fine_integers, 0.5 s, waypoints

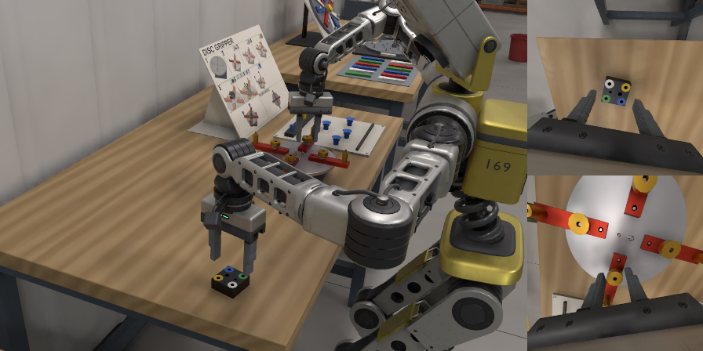R 399 -161 90, 0 0 -100, 88 47 0, 34. L 355 404 62, 0 0 -100, 98 -20 0, 65. Base. Camera 12 1158 662, 32 -83 -45, -92 -38 5
39868,-16111,9048,-16110,-26925,-31,3424,35532,40406,6223,24375,19803,43,6471,0,0,0

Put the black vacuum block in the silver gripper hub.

39895,-16105,9064,1833,-31362,11,3424,35554,40378,6224,24376,19804,42,6471,-1,0,1
